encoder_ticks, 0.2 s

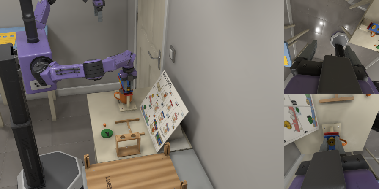R joints 113 40 58 93 -47 -87 162, 542 -201 165, 0 0 -100, -100 1 0, 25. L joints 151 44 46 84 -8 -125 70, 499 309 433, 0 0 -100, 0 -100 0, 94. Torso joints 826. Base. Camera 35 -1701 1227, 30 76 -57, 93 -35 3
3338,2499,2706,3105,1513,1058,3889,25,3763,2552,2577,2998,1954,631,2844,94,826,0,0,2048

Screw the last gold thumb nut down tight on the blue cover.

3340,2497,2703,3104,1514,1060,3901,10,3763,2551,2577,2998,1954,631,2844,94,826,0,0,2048
